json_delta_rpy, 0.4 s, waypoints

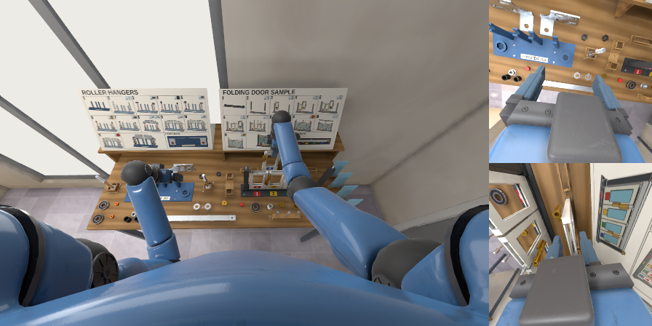R 636 -153 212, 0 0 -100, 100 1 0, 36. L 437 320 294, 39 0 -92, 0 -100 0, 94. Base. Head 0 58. Camera 99 0 956, 53 0 -85, 0 -100 0

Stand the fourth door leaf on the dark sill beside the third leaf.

{"right": {"position": {"x": 0.4, "y": 0.0, "z": -18.7}, "rotation": {"roll": 0.1, "pitch": -0.2, "yaw": 0.0}}, "left": {"position": {"x": 0.1, "y": 0.2, "z": 0.0}}}
